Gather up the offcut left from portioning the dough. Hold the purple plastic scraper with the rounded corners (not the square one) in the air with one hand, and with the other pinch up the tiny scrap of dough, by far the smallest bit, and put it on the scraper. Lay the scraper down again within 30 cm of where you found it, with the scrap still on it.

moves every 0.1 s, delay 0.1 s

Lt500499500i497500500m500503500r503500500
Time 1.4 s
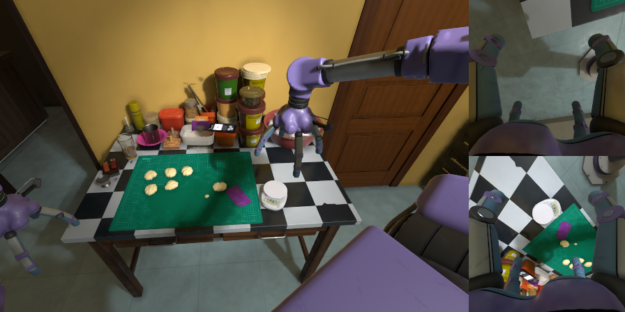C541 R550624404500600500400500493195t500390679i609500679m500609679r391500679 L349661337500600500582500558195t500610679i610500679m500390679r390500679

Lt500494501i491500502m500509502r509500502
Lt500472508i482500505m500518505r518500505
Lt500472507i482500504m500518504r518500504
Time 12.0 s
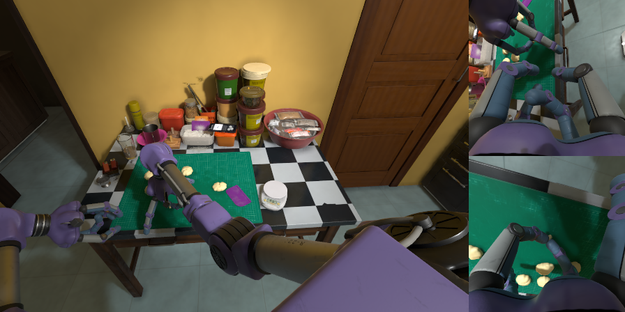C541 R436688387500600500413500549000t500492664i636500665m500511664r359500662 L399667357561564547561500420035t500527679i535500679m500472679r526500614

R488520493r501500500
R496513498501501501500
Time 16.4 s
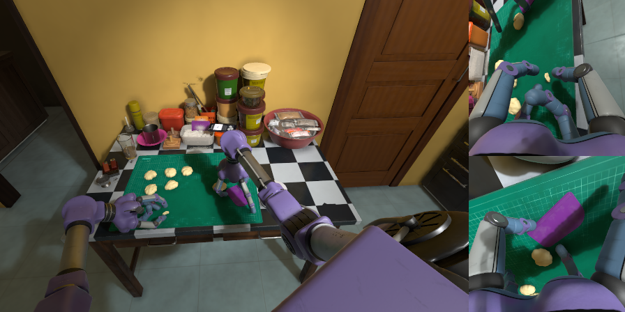C541 R502690415500600500416500445064t500458674i646500657m500542673r355500659 L429684380561564547561500420035t500527679i535500679m500472679r526500614

R500507500
R500510500
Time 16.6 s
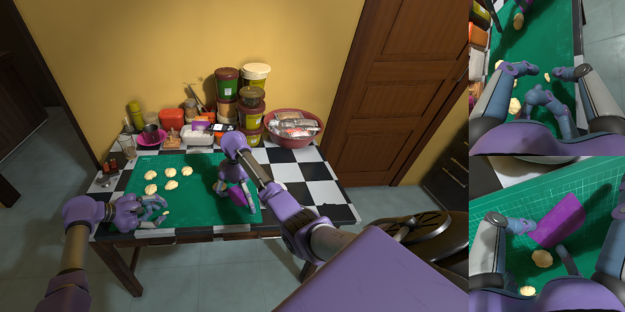C540 R502691415500600501416501445063t500459673i646500657m500542673r355500659 L429684380561564547561500420035t500527679i535500679m500472679r526500614

R500512499
R500512499
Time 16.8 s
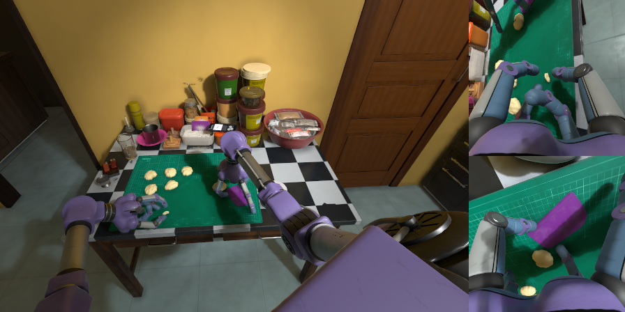C540 R502691416500600501416501445063t500459672i646500657m501542672r355500659 L429684380561564547561500420035t500527679i535500679m500472679r526500614

hold
Rm498499502
hold
Rt500502498m498492492
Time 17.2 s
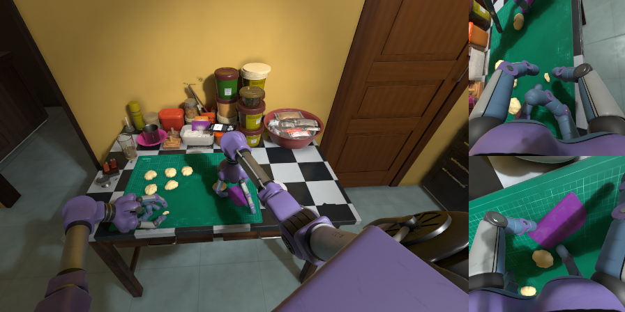C540 R502691416500600501416501446063t500459672i646500657m501542672r355500659 L429684380561564547561500421035t500527679i535500679m500472679r526500614

Rt500511492m499486491
Rt500512492
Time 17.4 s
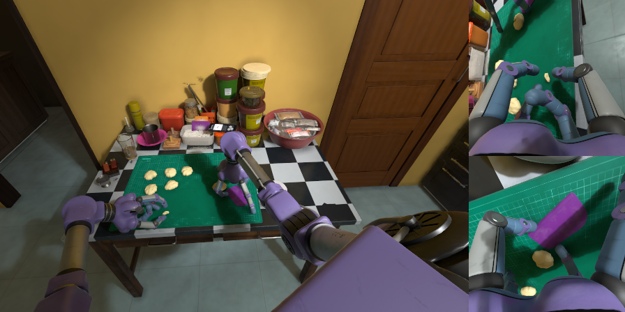C541 R502692416501600501416502446057t500461670i646500657m500538668r355500659 L429684380561564547561500421035t500527679i535500679m500472679r526500614

Rt500507498i499500501m500498501r500500499
Rt500502501i495500504m500493499r503500502
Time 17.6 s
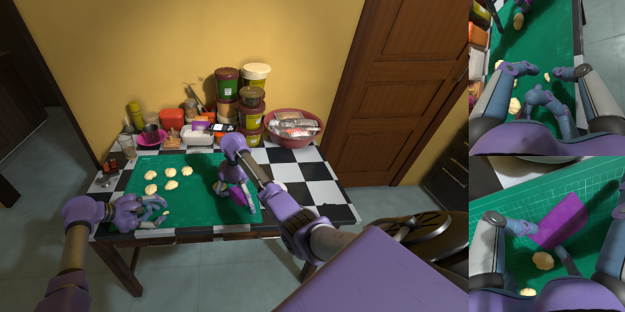C541 R502692416501600501416502445055t500464667i646500657m500538667r356500659 L429684380561564547561500421035t500527679i535500679m500472679r526500614

Rt500503501i493500506r505500505
Rt500504499i492500506m500491497r505500504
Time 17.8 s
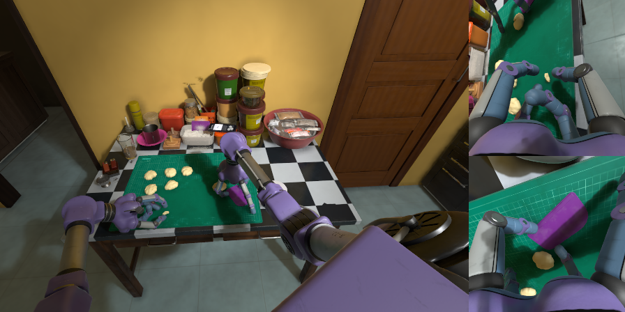C541 R502692416501600501416501445055t500463668i643500660m500538668r361500663 L429684380561564547561500421035t500527679i535500679m500472679r526500614

Rt500506498i492500506m500490496r504500503
Rt500507498i492500506m500489496r506500505
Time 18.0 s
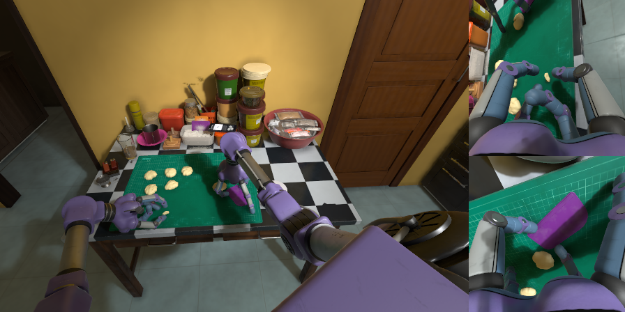C541 R502692416501600501416501445056t500462669i638500664m500537668r363500665 L429684380561564547561500421035t500527679i535500679m500472679r526500614

R499506497i492500505r507500505
R497496497t500508498i492500505m499487495r504500503
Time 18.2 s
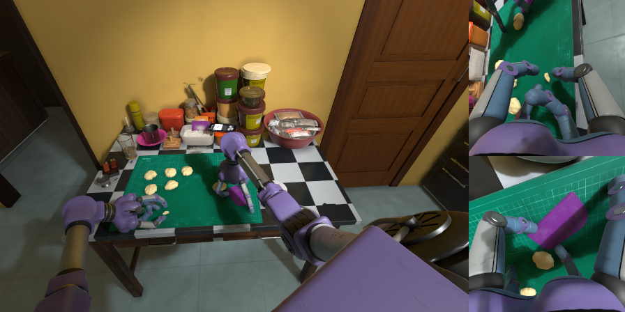C541 R502692416501600501416501445055t500462669i633500667m500537668r366500667 L429684380561564547561500421035t500527679i535500679m500472679r526500614

R493485497499501501500t500509497i492500505m499487494r502500501
R483472497500502501500t500510494i492500504m499486492
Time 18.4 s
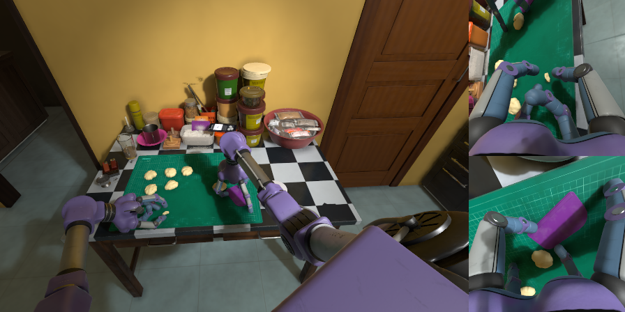C541 R501690415501600501416501445055t500462670i628500670m500536669r371500671 L429684380561564547561500420035t500527679i535500679m500472679r526500614

R472466496500503500500t500511493i492500504m500486492
R460470494499505500500i493500504r504500502
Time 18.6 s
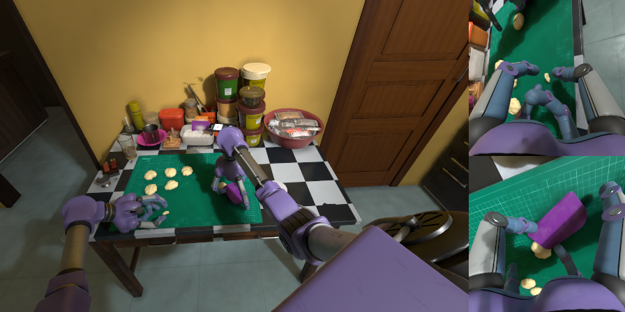C541 R497684414500600501415501447055t500462670i623500673m500536669r371500671 L429684380561564547561500420035t500527679i535500679m500472679r526500614

R452477493499507500500i495500503r506500503 L500501501
R448484492499507500500t500510494i496500502r506500503 L500504504
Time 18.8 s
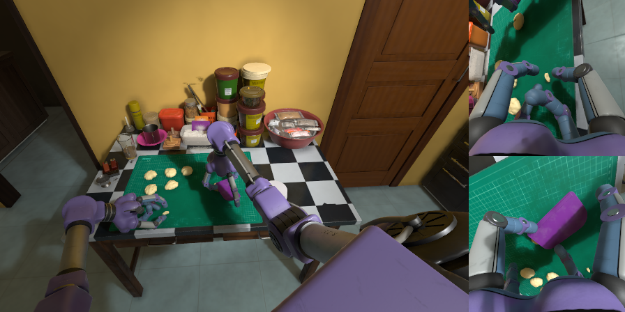C541 R485677412500600501412500452055t500462669i618500676m500537669r374500672 L429685380561564546561500420035t500527679i535500679m500472679r526500614

R446489492500507500500r506500503 L501507507
R449493492500506500500i498500501r506500503 L503508509
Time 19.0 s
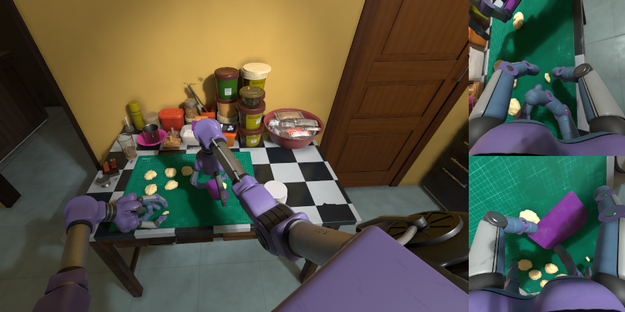C541 R477675411500600500410500455055t500462669i617500676m500537669r377500673 L429686381561564546561500420035t500527679i535500679m500472679r526500614

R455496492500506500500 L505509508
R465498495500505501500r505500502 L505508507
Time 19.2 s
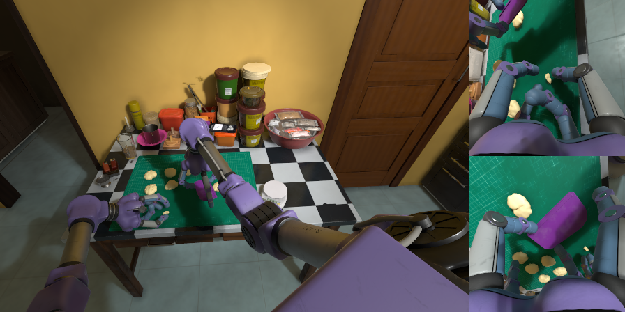C541 R466674409500600500408500460055t500462669i616500677m500537669r380500675 L430687383561564546560500420035t500527679i535500679m500472679r526500614

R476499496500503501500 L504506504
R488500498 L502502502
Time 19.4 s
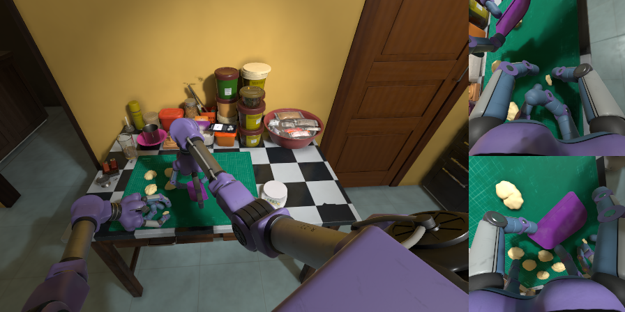C541 R458673408500600500407500463040t500469665i615500677m500528664r384500677 L431689384561564546560500420035t500527679i535500679m500472679r526500614

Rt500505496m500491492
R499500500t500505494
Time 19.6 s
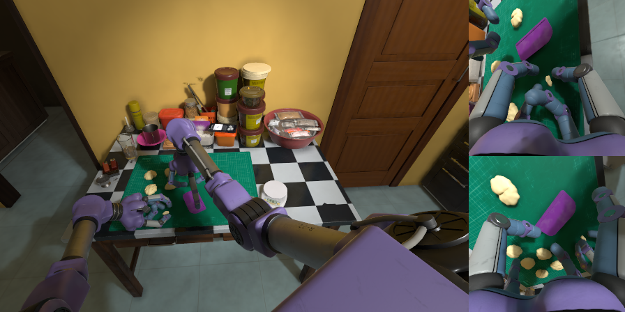C541 R457673408500600500407500463030t500473663i615500677m500522660r384500677 L431689385561564547561500420035t500527679i535500679m500472679r526500614

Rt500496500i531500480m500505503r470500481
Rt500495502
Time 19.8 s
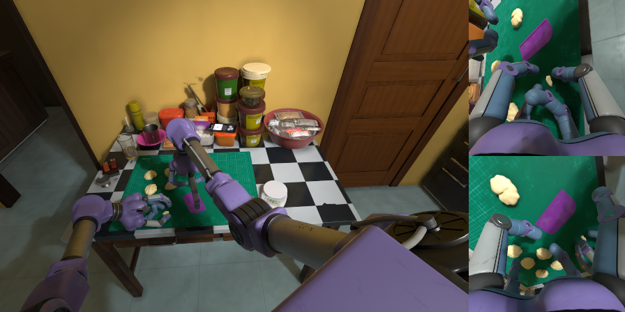C541 R457673407500600500407500463028t500474660i623500673m500521658r376500673 L431689385561564547561500420035t500527679i535500679m500472679r526500614

Rt500497503i523500484
Rt500497501m500508502
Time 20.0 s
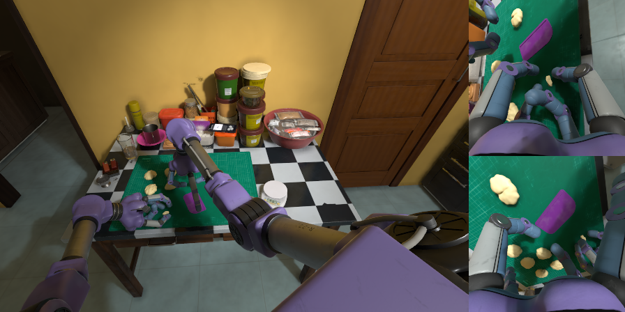C541 R457673407499600500407500463037t500470663i644500659m500526662r356500660 L431689385561564547561500420035t500527679i535500679m500472679r526500614

R499505498500497500500t500493506m500515511r498500498 L497496496
R498513494500494500500t500489510 L493490491
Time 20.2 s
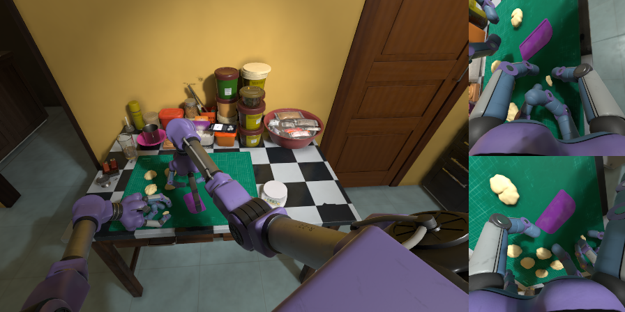C541 R457673407499600500407500463042t500469663i646500657m500530663r355500658 L431689384561564546561500420035t500527679i535500679m500472679r526500614

R497522492500492499500 L493488488
R497527494500493499500r497500498 L496489489
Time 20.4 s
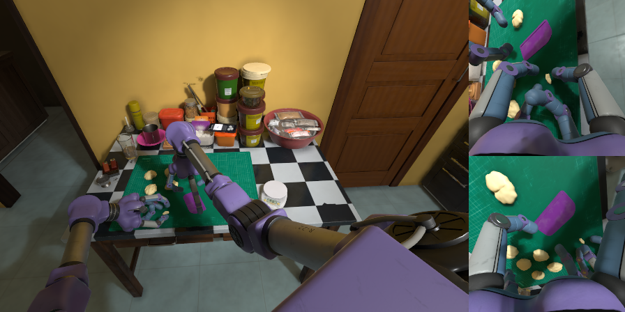C541 R457677406500600500409500458059t500461671i646500657m500540672r356500660 L429687382560565547561500421035t500527679i535500679m500472679r526500614

R498525496500495500500t500496504 L499494493
R500519498t500499501r498500498
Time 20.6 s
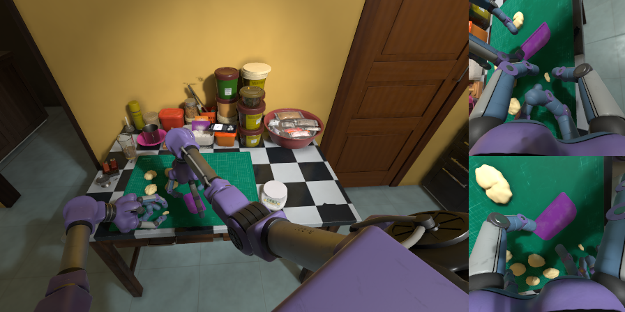C541 R456684405500600500412500453063t500458674i646500657m500541673r355500658 L429684380560565547561500421035t500527679i535500679m500472679r526500614

R500511499t500501499
hold
